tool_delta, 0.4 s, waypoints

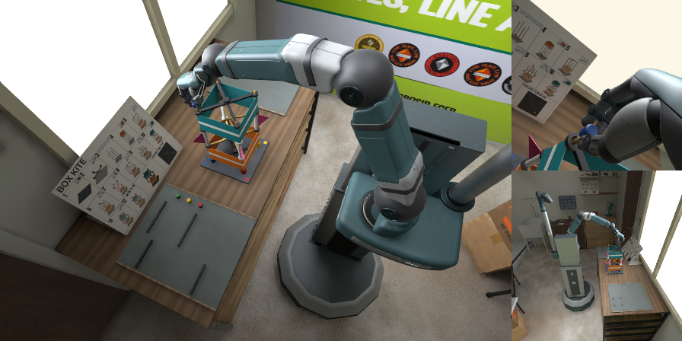R -212 707 625, 0 100 0, -83 0 55, 8, tips 16 36 124, 24 59 125, 6 58 125. Base. Camera 1076, -3 88 48, 100 3 0

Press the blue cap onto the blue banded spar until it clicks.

R498500503501500502492t501512496i499495499m500494498 B500500500
